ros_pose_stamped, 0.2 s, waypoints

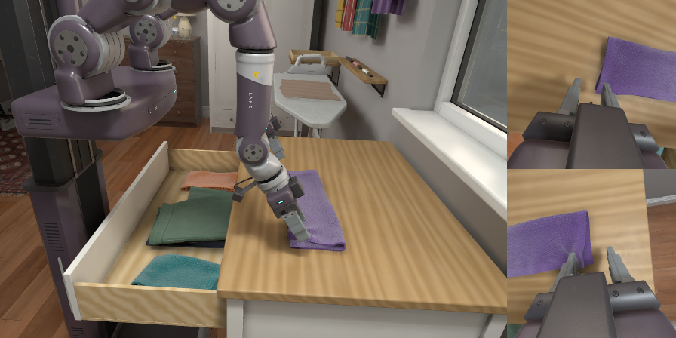R 492 -213 227, 51 4 -86, 5 -100 -2, 55. L 457 210 225, 50 -4 -87, 3 -100 6, 40. Base. Camera 398 -873 680, -2 90 -43, 100 4 3
right_pose: {position: {x: 0.4916, y: -0.2128, z: 0.2271}, orientation: {x: -0.964, y: -0.022, z: -0.263, w: 0.016}}
right_gripper: {position: 0.0552}
left_pose: {position: {x: 0.4566, y: 0.2097, z: 0.2255}, orientation: {x: 0.965, y: 0.024, z: 0.258, w: 0.025}}
left_gripper: {position: 0.0403}
base: {forward: 0.0000, left: 0.0000, turn_left: 0.000}

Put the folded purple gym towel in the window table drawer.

right_pose: {position: {x: 0.4895, y: -0.2127, z: 0.2382}, orientation: {x: -0.965, y: -0.021, z: -0.260, w: 0.015}}
left_pose: {position: {x: 0.4544, y: 0.2105, z: 0.2363}, orientation: {x: 0.967, y: 0.026, z: 0.252, w: 0.021}}
base: {forward: 0.0000, left: -0.0004, turn_left: 0.000}
